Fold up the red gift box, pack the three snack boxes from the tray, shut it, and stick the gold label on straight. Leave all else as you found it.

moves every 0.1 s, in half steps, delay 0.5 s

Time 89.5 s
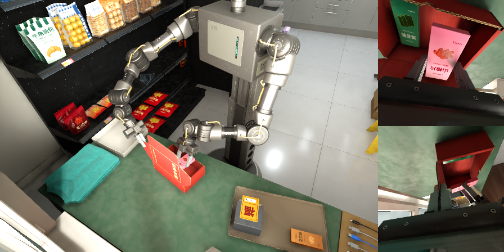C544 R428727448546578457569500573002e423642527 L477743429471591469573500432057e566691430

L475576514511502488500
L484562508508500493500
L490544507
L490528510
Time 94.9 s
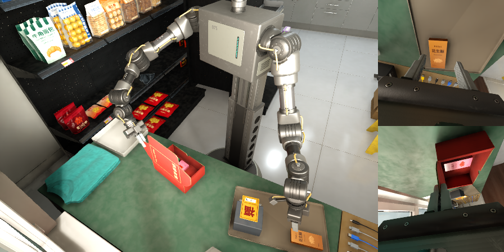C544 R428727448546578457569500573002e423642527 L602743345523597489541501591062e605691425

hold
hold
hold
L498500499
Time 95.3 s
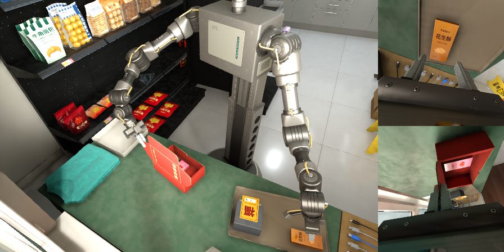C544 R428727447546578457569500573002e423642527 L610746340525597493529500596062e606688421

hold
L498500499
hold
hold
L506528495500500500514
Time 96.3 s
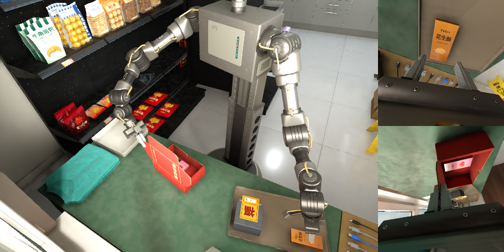C544 R428727448546578457569500573002e423642527 L610749339525597492529500596074e606688420

L500534503
hold
L500502500
hold
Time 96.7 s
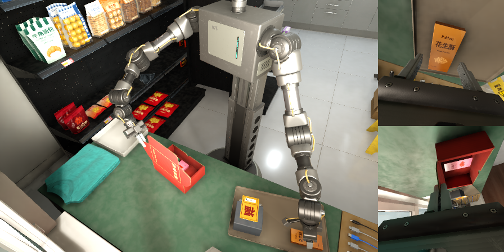C544 R428727448546578457569500573002e423642528 L611764338525597493529500596076e606685415

hold
L500498500500500500478
hold
hold
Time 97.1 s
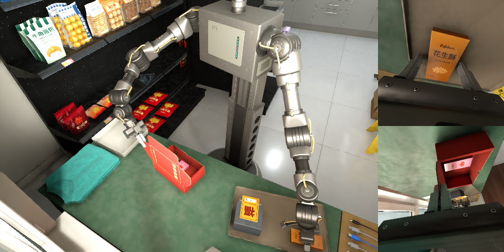C544 R428727448546578457569500573002e423642527 L611767339525597492529500596076e605684414

hold
hold
hold
L500474500
L498430499
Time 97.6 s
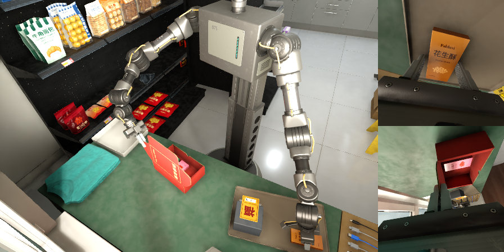C544 R428727448546578457569500573002e423642527 L611767338525597493529500596058e605684414

L496394502500502500500
L488386509500506500500
L473406520498514499500
L452432531498522499500
L429462544498532499500
L412482554498538499500
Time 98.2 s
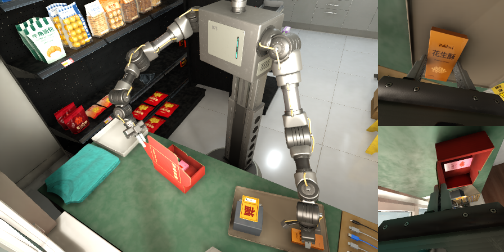C544 R428727447546578457569500573002e423642527 L611759338525597492529500596057e607686418

L402496561496544499500
L400500563496544499500
L400500563496544499500
L399500562496544499500
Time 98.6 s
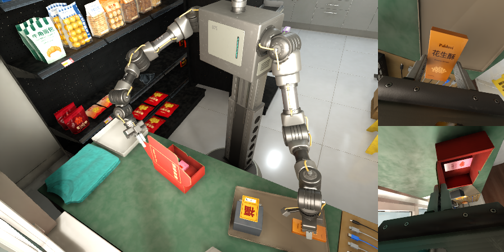C544 R428727448546578457569500573002e423642527 L603743343524596488541501591057e605691426

L398500563496546499500
L396500562497546500500
L399500562497544500500
L396500562496544499500
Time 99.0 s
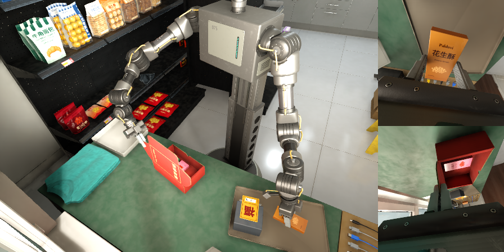C544 R428727448546578457569500573002e423642527 L585742355520596479565503576057e603696437

L398500563496544499500
L399500564496544499500e492502501
L400500563497544500500e485502496
L399498562497546500500
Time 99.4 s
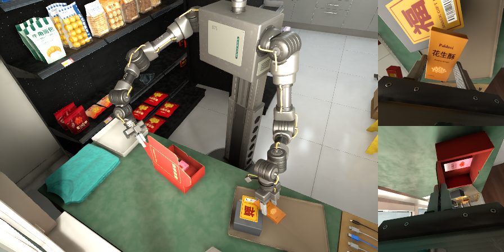C544 R428727448546578457569500573002e423642527 L566742366513595471584504554057e602698444

L398500563497546500500
L396500565496544499500
L399500564496544499500
L398500566496544499500
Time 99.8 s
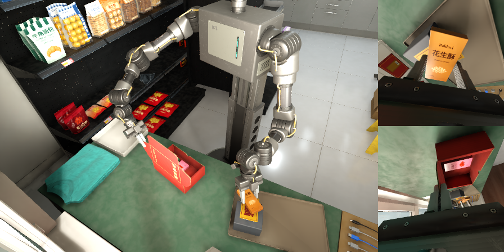C544 R428727448546578457569500573002e423642527 L547742378505594465596505527057e602698445

L400500567496546499500
L402500567496544499500
L403502570497546500500
L403502570497544500500
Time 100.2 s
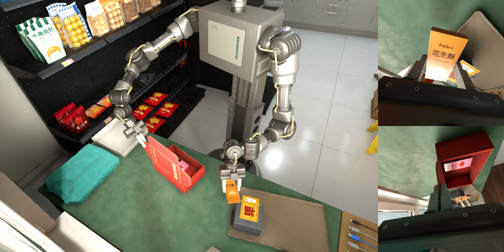C544 R428727448546578457569500573002e423642527 L530742389497593463600504502057e599697440

L403502570497544500500
L403500570496544499500
L402500571496546499500e421484478
L403500572497546498500e418482483
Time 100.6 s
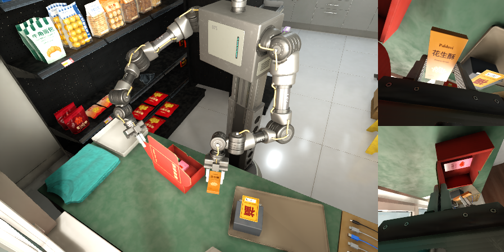C544 R428727448546578457569500573002e423642527 L511742402487592463596503473057e592696434

L421500558498536499500
L455500534
L487500510500506500500
hold
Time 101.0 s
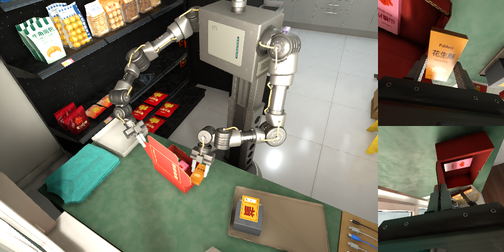C544 R428727448546578457569500573002e423642527 L493743415477591466584501447057e579693429

L503498500
L500506500
L498540499508500493500
L500578497515500486500
